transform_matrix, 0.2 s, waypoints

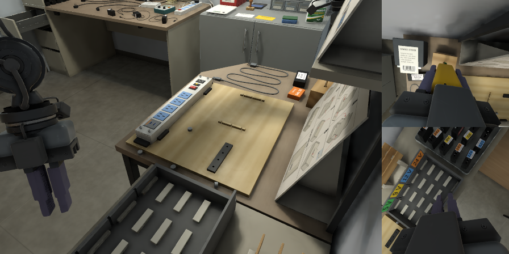R 310 -528 198, 30 -30 -91, -70 -71 0, 14. L 615 294 203, 21 -2 -98, -10 -100 0, 46. Base. Camera 616 -615 531, -41 66 -63, 86 51 -3
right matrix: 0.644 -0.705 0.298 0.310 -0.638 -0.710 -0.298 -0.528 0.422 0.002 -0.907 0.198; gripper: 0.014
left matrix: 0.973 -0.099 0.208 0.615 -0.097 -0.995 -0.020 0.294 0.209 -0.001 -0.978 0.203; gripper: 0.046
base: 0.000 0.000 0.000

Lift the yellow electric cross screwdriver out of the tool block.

right matrix: 0.644 -0.705 0.299 0.311 -0.638 -0.710 -0.298 -0.528 0.422 0.002 -0.907 0.198
left matrix: 0.974 -0.098 0.206 0.608 -0.096 -0.995 -0.019 0.294 0.207 -0.001 -0.978 0.231; gripper: 0.036
